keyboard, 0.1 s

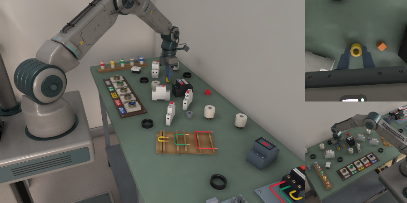R 79 550 1142, 0 100 0, 36 0 -93, 25. Base. Camera 1378, 0 52 85, 100 0 0

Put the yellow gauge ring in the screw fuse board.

> a2 r21 s1 x25
